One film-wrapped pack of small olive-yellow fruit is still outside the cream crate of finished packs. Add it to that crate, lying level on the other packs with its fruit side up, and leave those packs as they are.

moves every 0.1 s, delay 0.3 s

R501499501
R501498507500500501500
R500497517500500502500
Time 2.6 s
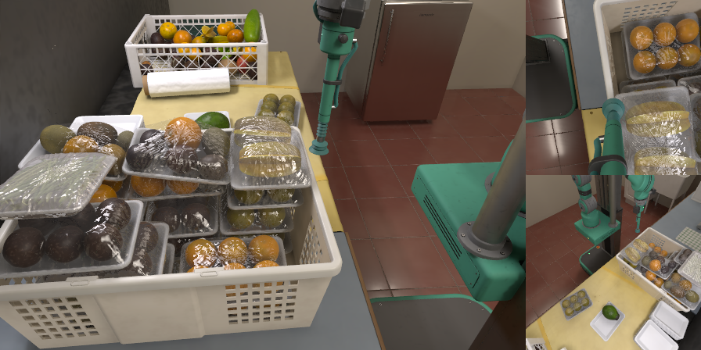C538 R518590383494600493401493488040e616491403

R500495529500500504500
R499494538501500506500
R499494546502501509500
R498495551503501511500
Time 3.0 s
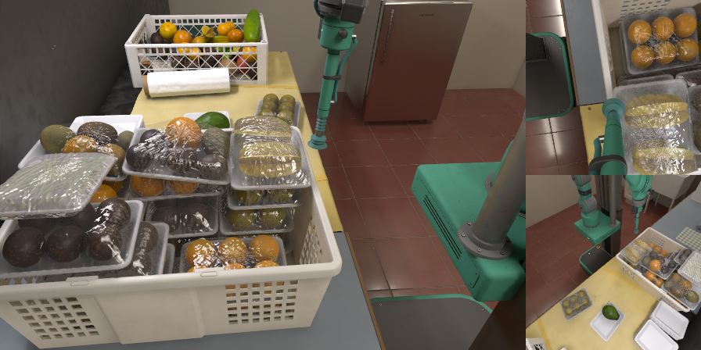C538 R518589392490599492401489488040e618491404

R498495553504501512500
R498497554506501513500
R498499554508501513500
R498499553510501513500
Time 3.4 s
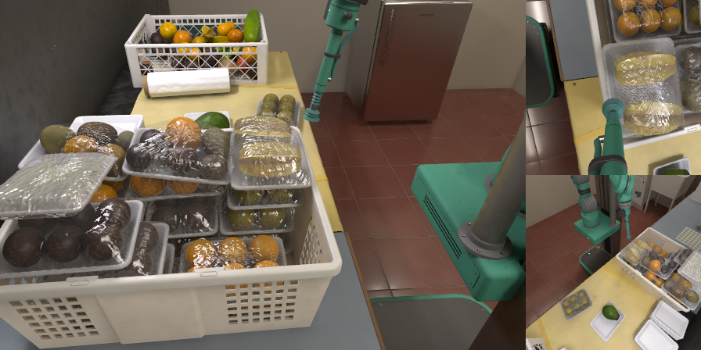C538 R516587415473596496404473488040e628490406

R498501553511502512500
R497501553511502510500
R497503553511502508500
R498505553510503506500
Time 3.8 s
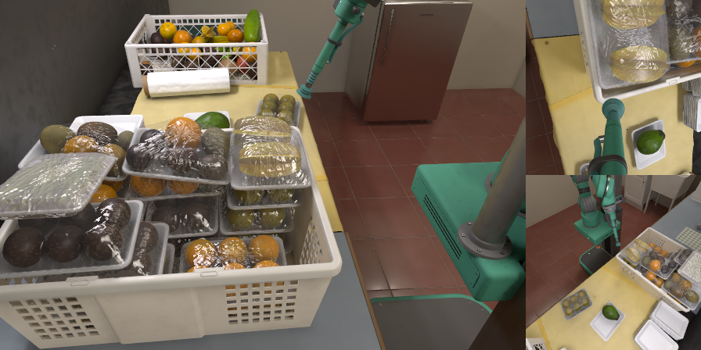C538 R515587436457590508410459486040e637491405

R498507553509503503500
R497507553507502500500
R497509553506502499500
R498512553506502499500
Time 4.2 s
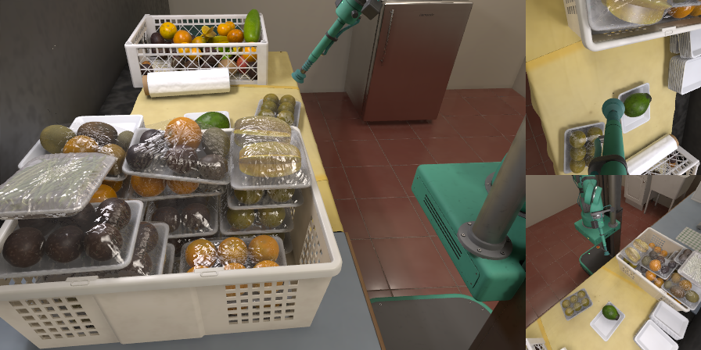C538 R513590459450584521414453482040e634492406

R499514552506502498500
R498514551505502498500
R498517550504502497500
R498519549503502495500
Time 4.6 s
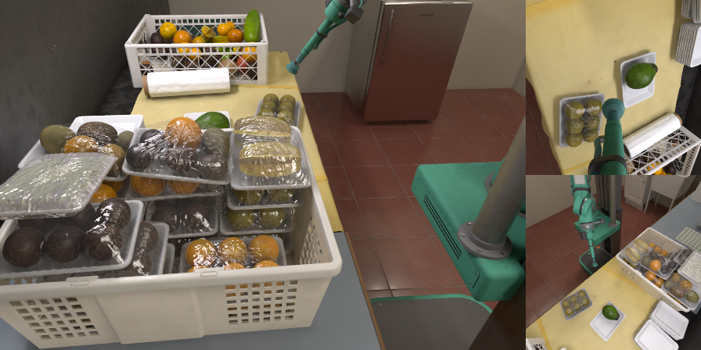C538 R511596485453583529412457480040e623493413

R498522548501502494500
R498525546500501493500
R499529544499501493500
R499532541498501493500
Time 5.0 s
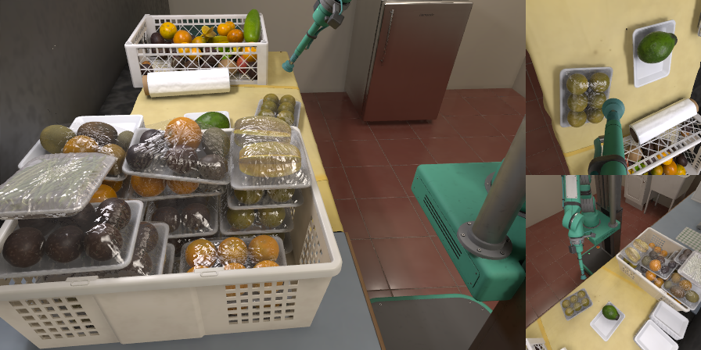C538 R510606507461586532408465482040e609498426

R499534536497501494500
R499533530497501496500
R500528521498500497500
R501522514499500498500
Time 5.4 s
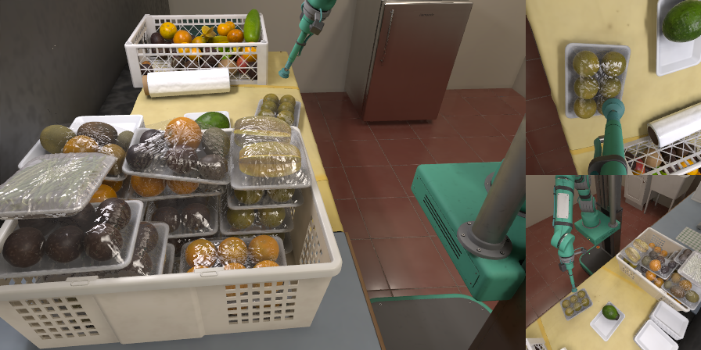C538 R509619523470591528405474484040e596508442

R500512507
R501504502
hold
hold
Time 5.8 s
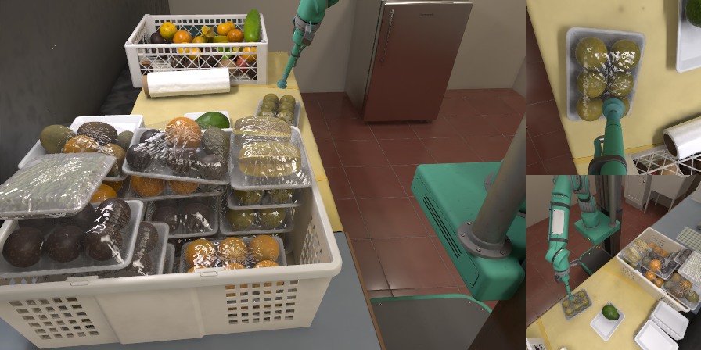C538 R508629530473593526404477485040e590515450

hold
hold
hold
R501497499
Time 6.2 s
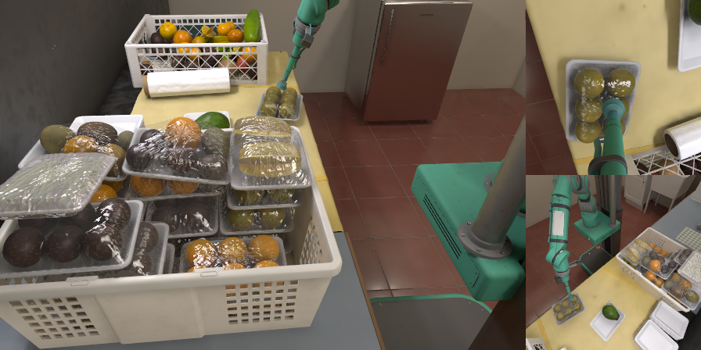C538 R508629530473593526404476485040e590515450

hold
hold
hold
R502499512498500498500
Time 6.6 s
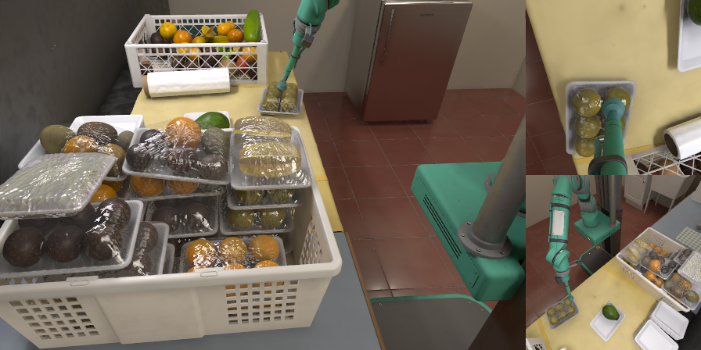C538 R508629530473593526404476484040e590514449

R503500524496500497500
R503503528494500496500
R503504527493500496500
R502506526493500495460
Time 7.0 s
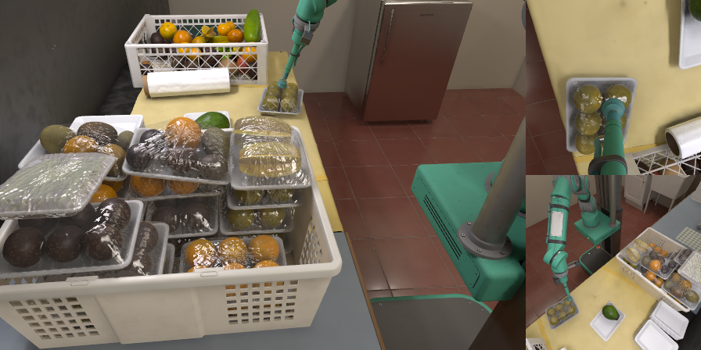C538 R509629537476595522403479485040e589518454

R502510525494499495500
R502515523495499496500
R503517520495500497500
R502520514497500498500
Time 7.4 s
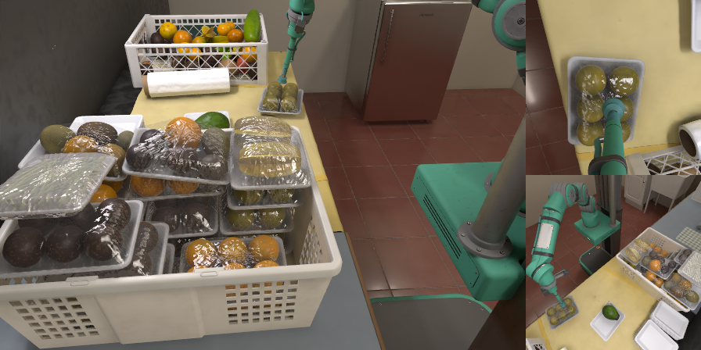C538 R509634548484598512402485486040e583531467

R501521508
R501514502
R501506500
R501504499
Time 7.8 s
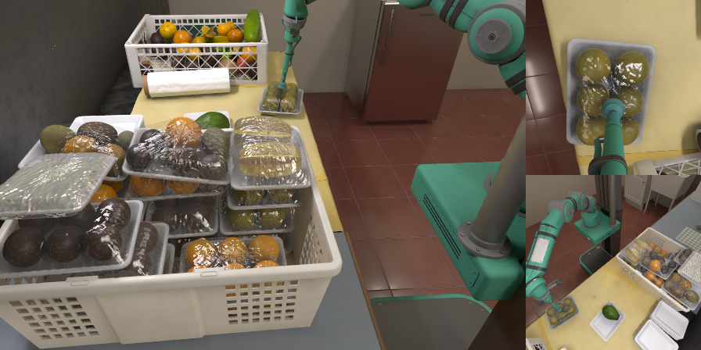C538 R510642554487599507402488487000e579545475

Re500505499
hold
R501504499
hold
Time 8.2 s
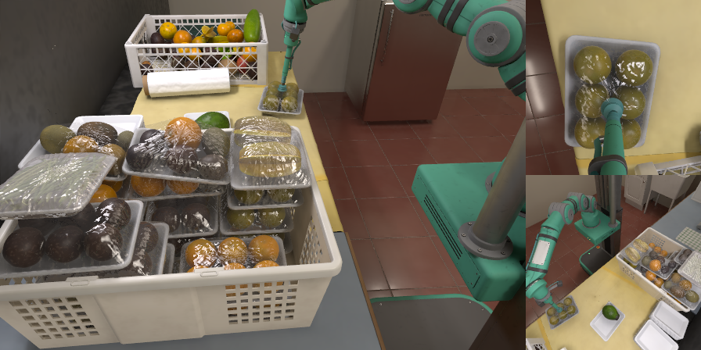C538 R510643554487599507402488487000e578546475

R501502499
R501494498500500500500
R501483494
R499469488
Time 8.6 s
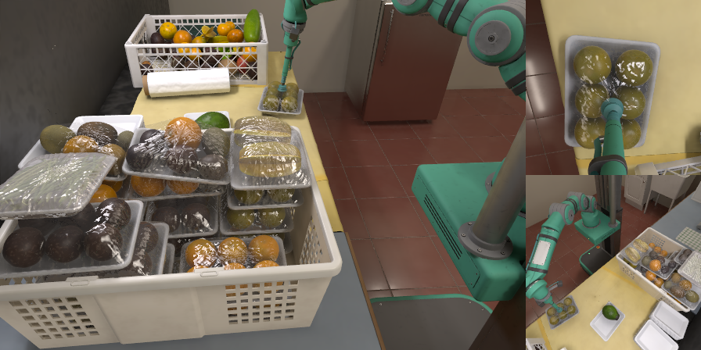C538 R510643554487599508402488487000e579546475

R498462480500499500500
R497460471500497500500
R497459466500494500500
R497460462500492499500
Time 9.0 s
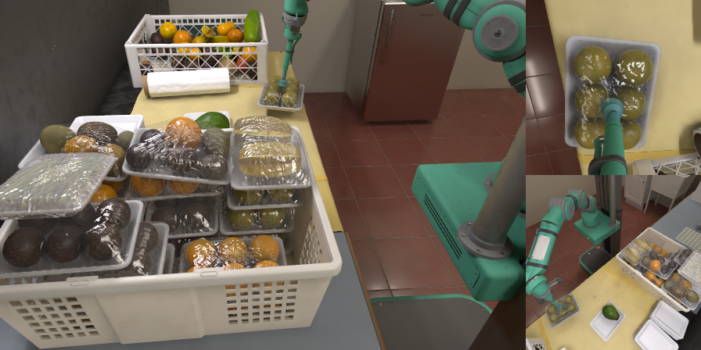C538 R510633548487599507402488486000e580538470

R496464460499489499500
R496465459499487499500
R496465459499486500500
R496467458499485500500
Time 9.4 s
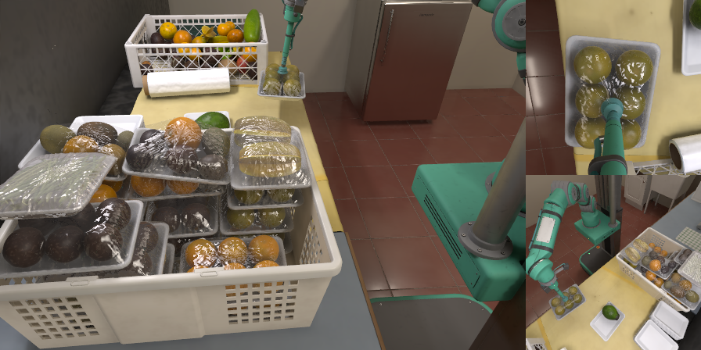C538 R508616531487599506404489474000e584523459

R496469456499484499500
R495470456500483499500
R495470456500482500500
R495471455499482500500
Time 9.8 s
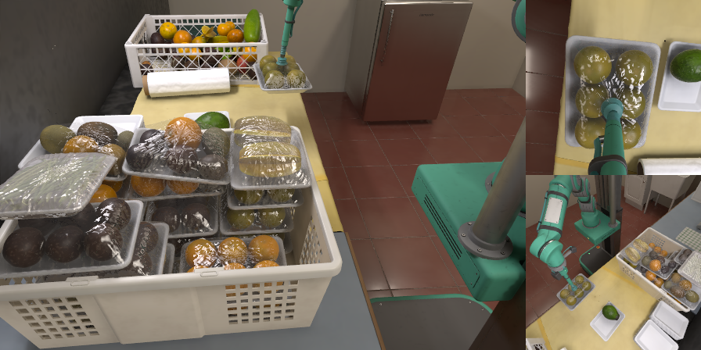C538 R506602512487599503412490453000e588512447

R495473455499482500500
R495476456500482500500
R495476457500482500500
R495477457499482500500
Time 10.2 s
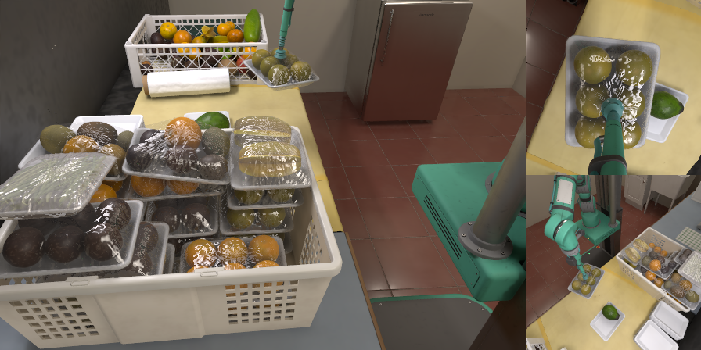C538 R504589489487599499431491428000e592504436

R495478457499482500500
R495479456499482500500
R494479455499482500500
R494480454499482500500
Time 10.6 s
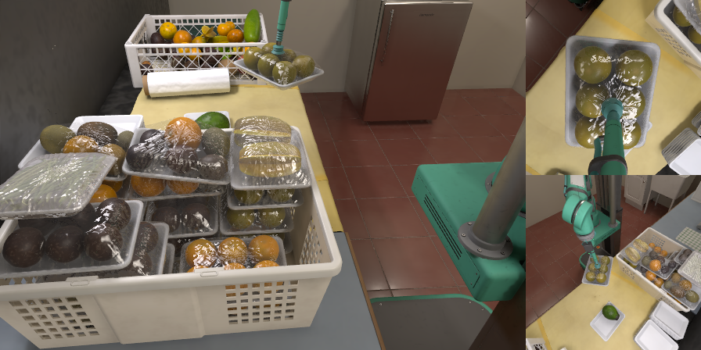C538 R502581472488599496451491413000e595500428

R495482453499482500500
R495482452499482500500
R495482451499482500500
R495484451499482501500
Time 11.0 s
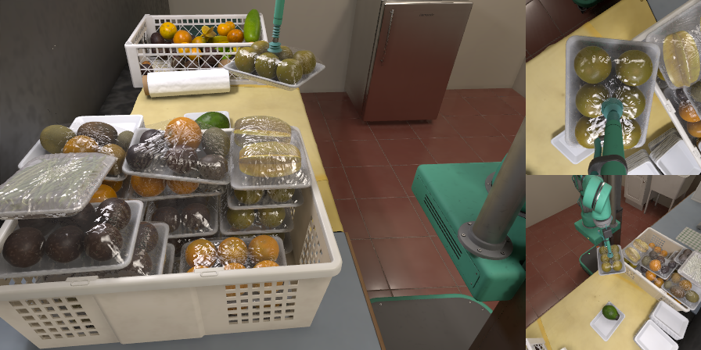C538 R500573451490599493477491403000e597497421

R495485450499483501500
R495485449499484500500
R494487449500485500500
R494489449499486500500
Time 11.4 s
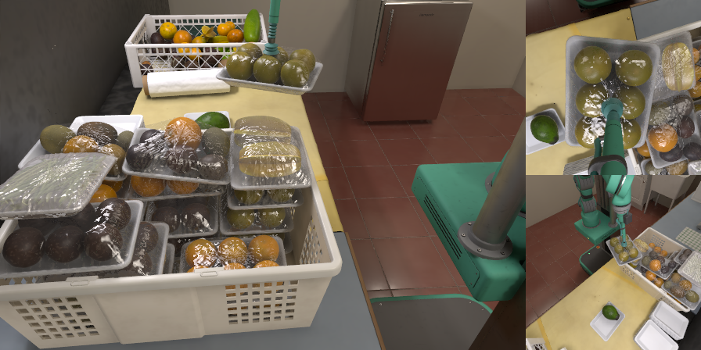C538 R498565426492599490507491401000e598496414

R495490449499487500500
R495492449499489501500
R494495448499491501500
R493499448499494500500
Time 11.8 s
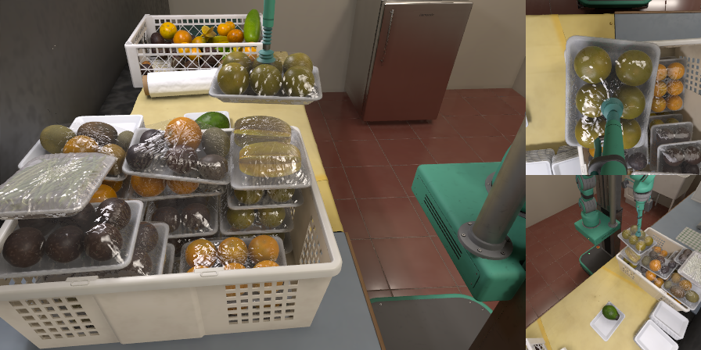C538 R495561402495599489528491404000e595496408

R492504449499497500500
R491511451
R490518454
R489527460
